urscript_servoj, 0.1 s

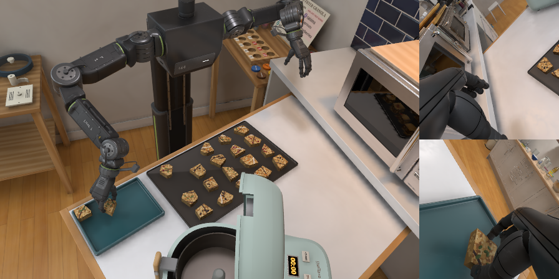R joints 86 81 -107 96 48 -64 91, 476 -536 63, -1 1 -100, 53 -85 -1, 26, tips 12 12 104, 13 65 105, 5 38 54, -9 35 48, -18 35 44. L joints 152 86 -127 136 82 -80 51, 401 299 297, 0 -1 -100, -100 0 0, 81, tips 13 10 103, 18 -89 104, 3 -90 105, -11 -90 102, -24 -88 86. Torso joints 902. Base. Camera 1141 -608 991, -58 40 -71, 53 85 5
servoj([1.5001, 1.4142, -1.8717, 1.6822, 0.8296, -1.1127, 1.5799]) # right
rq_move(171) # right
set_thumb([0.012, 0.012, 0.104]) # right
set_index([0.013, 0.065, 0.105]) # right
set_middle([0.005, 0.038, 0.054]) # right
set_ring([-0.009, 0.035, 0.048]) # right
set_little([-0.018, 0.035, 0.044]) # right
servoj([2.6493, 1.5055, -2.2152, 2.3804, 1.4360, -1.3983, 0.8831]) # left
rq_move(0) # left
set_thumb([0.013, 0.010, 0.103]) # left
set_index([0.018, -0.089, 0.104]) # left
set_middle([0.003, -0.090, 0.105]) # left
set_ring([-0.011, -0.090, 0.102]) # left
set_little([-0.024, -0.088, 0.086]) # left
set_torso([0.902])
set_base([0.000, 0.000, 0.0000])

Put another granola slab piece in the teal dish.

servoj([1.4694, 1.3360, -1.8528, 1.4307, 0.9101, -1.2003, 1.7076]) # right
rq_move(220) # right
set_thumb([0.013, 0.019, 0.104]) # right
set_index([0.014, 0.057, 0.104]) # right
servoj([2.6497, 1.5063, -2.2150, 2.3807, 1.4363, -1.3993, 0.8825]) # left
set_base([0.000, 0.000, -0.0004])
